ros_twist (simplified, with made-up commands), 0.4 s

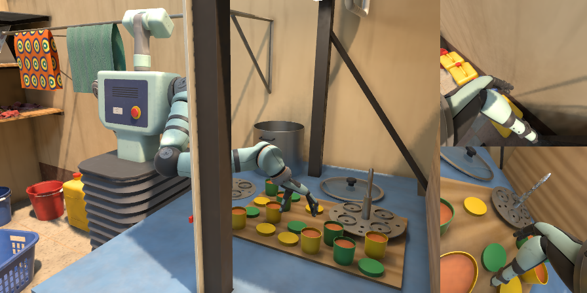R -20 -655 833, 0 0 -100, 36 -93 0, 81, tips 13 -9 104, 18 87 105, 3 87 105. L 434 80 929, 44 -57 -70, -47 -81 36, 81, tips 13 10 103, 18 -89 104, 3 -90 105. Base. Camera -869 -902 1298, 82 50 -29, 52 -86 -2

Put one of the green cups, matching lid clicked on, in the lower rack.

right_twist: {linear: {x: 0.003, y: -0.002, z: -0.107}, angular: {x: 0.01, y: 0.00, z: 0.00}}
right_gripper: {position: 0.072}
right_thumb: {thumb_x: 0.000, thumb_y: 0.002, thumb_z: 0.000}
right_index: {index_x: 0.000, index_y: -0.003, index_z: 0.000}
right_middle: {middle_x: 0.000, middle_y: -0.003, middle_z: 0.000}
left_twist: {linear: {x: 0.000, y: 0.000, z: 0.000}, angular: {x: 0.00, y: 0.00, z: 0.00}}
left_gripper: {position: 0.081}
left_thumb: {thumb_x: 0.000, thumb_y: 0.000, thumb_z: 0.000}
left_index: {index_x: 0.000, index_y: 0.000, index_z: 0.000}
left_middle: {middle_x: 0.000, middle_y: 0.000, middle_z: 0.000}
cmd_vel: {linear: {x: 0.000, y: 0.000}, angular: {z: 0.000}}
